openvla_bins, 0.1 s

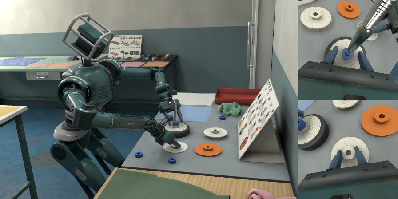R 126 216 1546, 63 52 58, 56 22 -80, 39. L 142 118 1704, 33 85 -41, -91 18 -36, 62. Base. Camera 712, -6 -95 -31

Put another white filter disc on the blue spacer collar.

128 125 127 128 128 128 82 127 125 130 128 128 128 143 128 128 128
